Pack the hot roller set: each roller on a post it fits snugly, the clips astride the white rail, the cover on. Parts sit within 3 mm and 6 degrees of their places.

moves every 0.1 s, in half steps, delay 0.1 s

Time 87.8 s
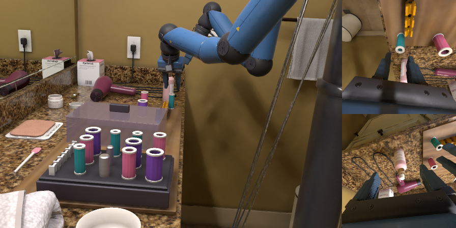C517 R521553622461592506484500401094e585543565 L507575587511591539403500526038e548523500

L499532498
L500536497
L502534499
L500530500
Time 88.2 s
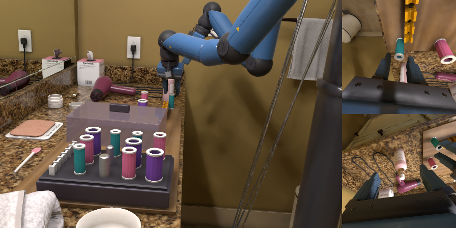C517 R521553622461592506484500401094e585543565 L507582587511591539403500526038e548523499

L500522500
L500512500
hold
hold
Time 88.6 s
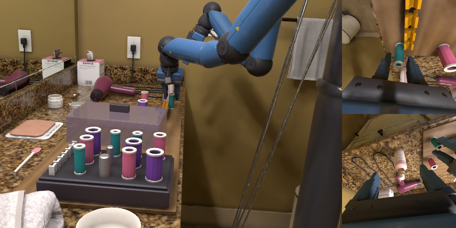C517 R521553622461592506484500401094e585543565 L507585587511591539403500526038e548523500

L500498500500500500478
hold
hold
hold
hold
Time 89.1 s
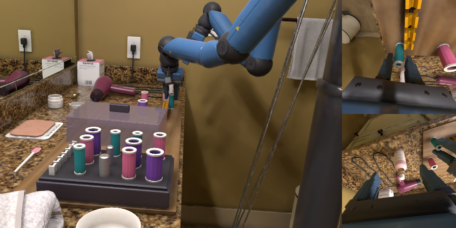C517 R521553622461592506484500401094e585543565 L507585587511591539403500526023e548523500

hold
L500494500500500500492
L500468497500496500500
L499440491500490500500
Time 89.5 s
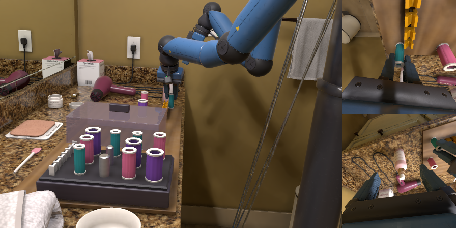C517 R521553622461592506484500401094e585543565 L507582587510591540403500525023e548524499

L498424470500484500500
L497422446500480500500
L496442420500476500500
L493464402499474498500
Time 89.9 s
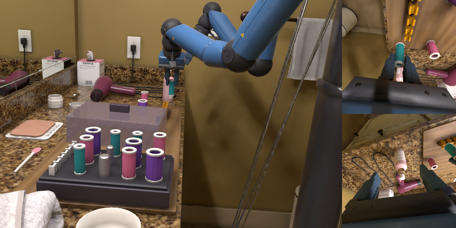C517 R521553622461592506484500401094e585543565 L506567576503591541400499510023e552530491

L493480395499472498500
L492488394500470500500
L492492394500468500500
L492490394499468498500
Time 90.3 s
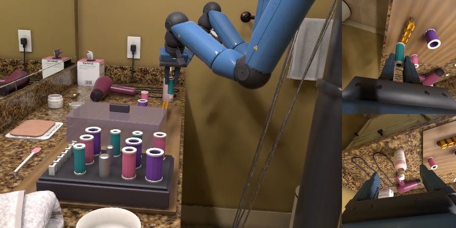C517 R521553622461592506484500401094e585543565 L504563553494591541401500487023e560538475

L493490392499466498500
L492490391500464500500
L491492392498464501500
L491492392497464500500
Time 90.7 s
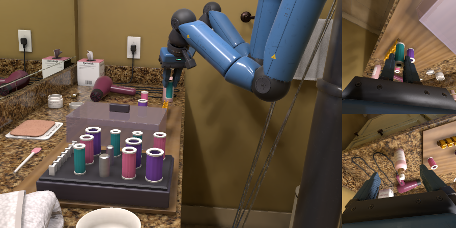C517 R521553622461592506484500401094e585543565 L503561530484591538407500462023e569541463

L492490391499464498500
L492490391500464500500
L491490389500462500500
L491490389497462500500
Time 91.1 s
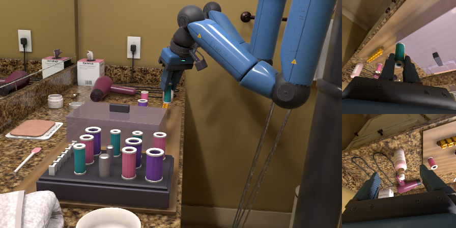C517 R521553622461592506484500401094e585543565 L501558506475591533421501438023e579543455

L492490391497464500500
L492492391500464500500
L491490389500464500500
L493490388497464500500
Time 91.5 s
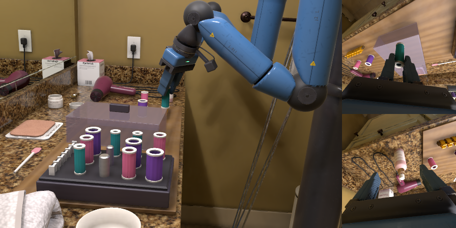C517 R521553622461592506484500401094e585543565 L499556482467591525441501420023e586543453

L494490390497464500500
L492490391498466501500
L491490389500468500500
L493490388499470498500
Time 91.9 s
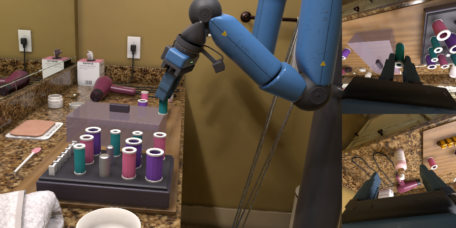C517 R521553622461592506484500401094e585543565 L498553458462591516463501407023e587542455

L493490388497472500500
L493492388497472500500
L495500391499474498500
L495512401500478500500
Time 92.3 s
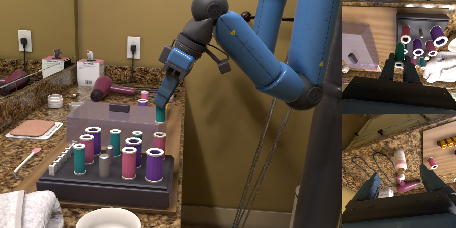C517 R521553622461592506484500401094e585543565 L497552435460591508482501402023e582543454

L495530430498484501500
L497542461497488500500
L500530483
L499510496500498500500
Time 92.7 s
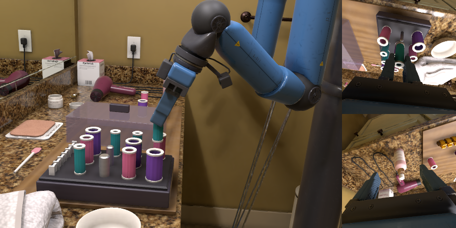C517 R521553622461592506484500401094e585543565 L496558424460591504491500400023e582543455

hold
L500500500
L500502500
L500512500
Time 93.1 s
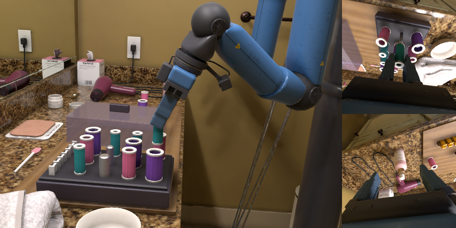C517 R521553622461592506484500401094e585543565 L496559424460591504491500400023e582543455

L498526501499500498500
L501532502
L500534500
L500538500
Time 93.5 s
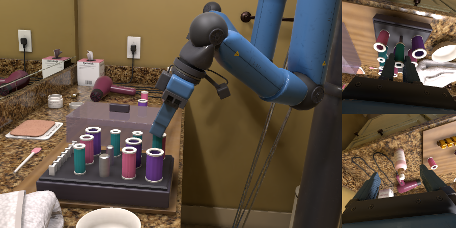C517 R521553622461592506484500401094e585543565 L496565424460592503491500400023e585543456

L500540500
L500536500
L500528500500500500510
L500514500500500500507
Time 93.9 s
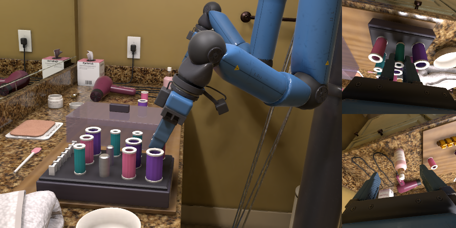C517 R521553622461592506484500401094e585543565 L496573424460592503491500400023e587542457

hold
hold
hold
hold
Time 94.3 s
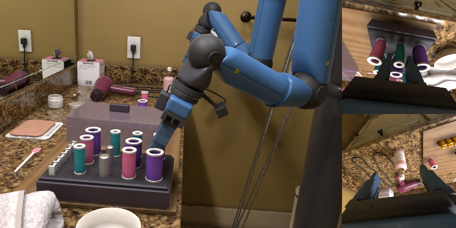C517 R521553622461592506484500401094e585543565 L496573424460592503491500400030e587542457

L501496502
L501472502
L501450504
L496454529500504500500
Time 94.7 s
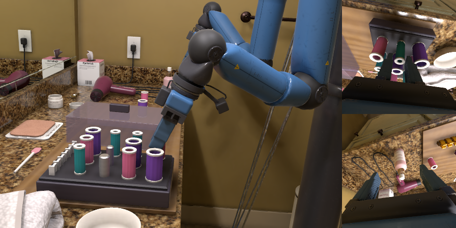C517 R521553622461592506484500401094e585543565 L496568425460592503491500400030e586543457

L492470559500508500514
L491486585500512500500
L489496600501514502500
L488500608501516502500
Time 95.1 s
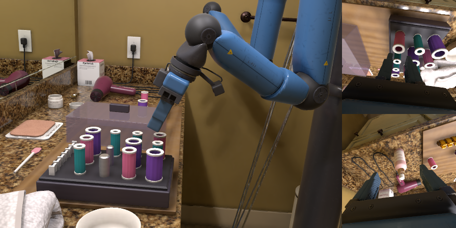C517 R521553622461592507484500401094e585543565 L494564442460592506483499401042e588542456

L488504608502518503500
L488506608502520503500
L488506608502520503500
L487504607501522502500
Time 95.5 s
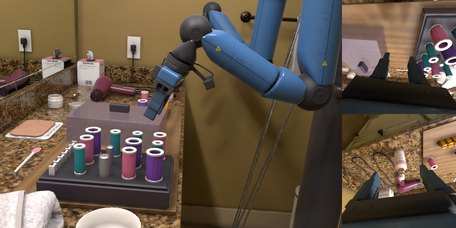C517 R521553622461592507484500401094e585543565 L491565466460591512470499405044e588542454

L488504608501522502500
L488504608502522503500
L489504610504524502500
L488502608504524502500
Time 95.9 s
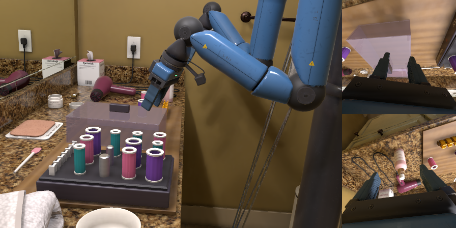C517 R521553622461592507484500401094e585543565 L489566489461590519454499411044e582543454

L488504608502524503500
L488504608502524503500
L486504610503524500500
L488504608503524500500
